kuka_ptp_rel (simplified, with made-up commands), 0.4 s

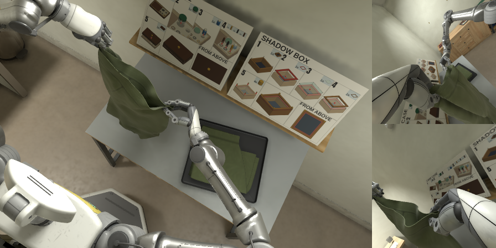R joints 97 90 -89 134 164 2 20, 528 -109 1304, -12 96 -25, 99 13 4, 0, tips 18 48 131, 26 61 135, 6 60 135, -11 55 132. L joints 115 76 -64 108 129 -68 -16, 538 136 1478, 24 -5 -97, -17 98 -10, 0, tips 18 -46 132, 18 -60 135, 7 -59 134, -11 -54 131. Torso joints 810. Base. Camera 158 -307 2322, 33 10 -94, 50 -86 8

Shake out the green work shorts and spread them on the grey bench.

R: PTP_REL {A1 24.97, A2 -1.89, A3 -22.27, A4 -1.51, A5 -13.59, A6 -4.56, A7 14.53}
L: PTP_REL {A1 2.58, A2 2.07, A3 -4.32, A4 4.73, A5 -8.17, A6 1.14, A7 15.14}
